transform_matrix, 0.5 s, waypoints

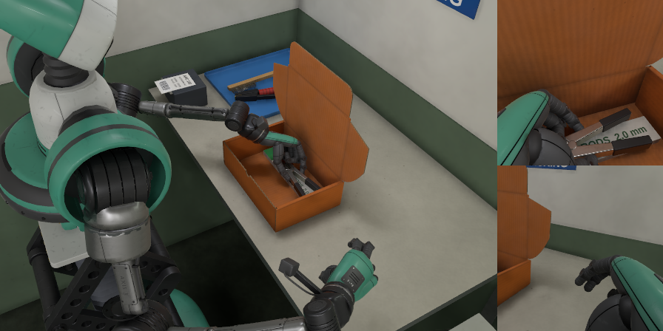R 389 -377 141, 29 61 -74, 90 9 42, 66, tips 15 6 124, 24 87 126, 6 88 125, -10 40 66, -22 39 60. L 508 -22 31, 1 -58 -82, -100 0 -1, 18, tips 17 -24 124, 15 -69 125, 6 -45 63, -10 -43 56, -22 -42 51. Base. Camera -45 -823 957, 34 65 -68, 88 -47 -1
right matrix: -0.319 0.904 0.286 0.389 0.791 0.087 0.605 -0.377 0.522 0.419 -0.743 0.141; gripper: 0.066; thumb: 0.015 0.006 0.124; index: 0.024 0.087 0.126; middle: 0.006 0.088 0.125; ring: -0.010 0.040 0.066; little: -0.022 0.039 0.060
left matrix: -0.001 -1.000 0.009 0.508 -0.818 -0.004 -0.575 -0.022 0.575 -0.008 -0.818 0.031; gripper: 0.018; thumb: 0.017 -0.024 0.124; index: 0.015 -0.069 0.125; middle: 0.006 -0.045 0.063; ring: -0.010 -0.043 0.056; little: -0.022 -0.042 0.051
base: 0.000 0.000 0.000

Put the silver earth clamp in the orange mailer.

right matrix: -0.318 0.904 0.285 0.389 0.791 0.087 0.606 -0.377 0.522 0.418 -0.743 0.140; little: -0.021 0.039 0.060
left matrix: 0.003 -1.000 0.005 0.508 -0.820 -0.005 -0.573 -0.022 0.573 -0.003 -0.820 0.081; gripper: 0.024; thumb: 0.016 -0.019 0.124; index: 0.015 -0.074 0.125; middle: 0.006 -0.045 0.064; ring: -0.010 -0.043 0.057; little: -0.021 -0.042 0.051
